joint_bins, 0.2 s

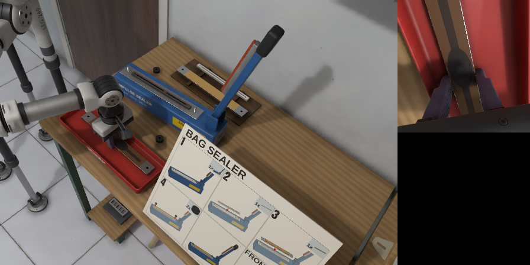R joints 68 86 -97 129 -97 87 -111, 612 -17 817, 0 1 -100, -13 -99 -1, 33. Torso joints 612. Base. Camera 1092 -437 1725, -26 53 -81, 83 55 9

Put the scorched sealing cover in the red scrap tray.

128 128 127 128 127 127 128 54 128 128 128 128
